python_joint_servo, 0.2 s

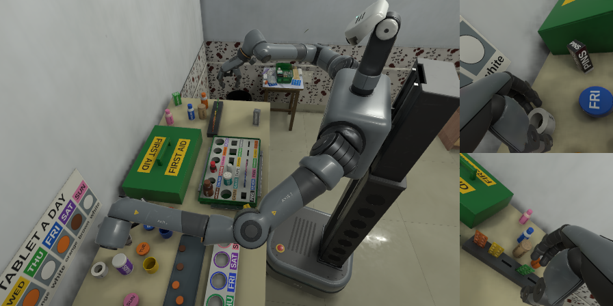R joints 39 70 -27 126 63 -77 39, 561 -200 196, 0 0 -100, 95 30 0, 44, tips 17 17 123, 26 76 124, 6 77 124, -13 40 66. L joints 34 56 -8 58 74 -67 -37, 643 538 26, 0 -1 -100, -93 37 0, 46, tips 17 -15 123, 26 -78 125, 6 -78 124, -13 -40 67. Torso joints 583. Base. Camera 147 749 833, 28 -63 -73, -92 -39 -2
right.servo_j([0.673, 1.220, -0.463, 2.205, 1.094, -1.346, 0.686])
right.gripper.move(0.044)
right.move_thumb(0.017, 0.017, 0.123)
right.move_index(0.026, 0.076, 0.124)
right.move_middle(0.006, 0.077, 0.124)
right.move_ring(-0.013, 0.040, 0.066)
left.servo_j([0.589, 0.970, -0.132, 1.016, 1.298, -1.171, -0.641])
left.gripper.move(0.046)
left.move_thumb(0.017, -0.015, 0.123)
left.move_index(0.026, -0.078, 0.125)
left.move_middle(0.006, -0.078, 0.124)
left.move_ring(-0.013, -0.040, 0.067)
torso.move(0.583)
base.move(0.000, 0.000, 0.000)

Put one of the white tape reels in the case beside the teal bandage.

right.gripper.move(0.043)
left.servo_j([0.587, 0.967, -0.132, 1.013, 1.298, -1.166, -0.645])
left.gripper.move(0.038)
left.move_thumb(0.017, -0.019, 0.123)
left.move_index(0.026, -0.072, 0.125)
left.move_middle(0.006, -0.073, 0.124)
left.move_ring(-0.013, -0.040, 0.066)
